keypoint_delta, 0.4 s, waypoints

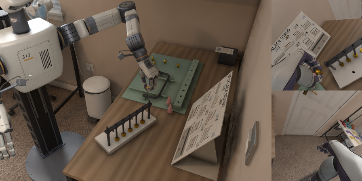R -436 655 547, -1 100 0, 39 0 -92, 96, tips 15 -12 123, 21 106 124, 4 106 125, -13 107 122, -28 104 102. L 53 711 912, 0 100 0, -66 0 75, 8, tips 15 -33 124, 24 -57 126, 7 -56 126, -10 -41 61, -21 -40 55. Base. Camera 897, 0 62 78, 100 1 0

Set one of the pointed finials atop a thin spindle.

R500500500499501500499501500 L475515429505500494495500506t501495499i500503499m500503499r500500499l500500499 B500500500
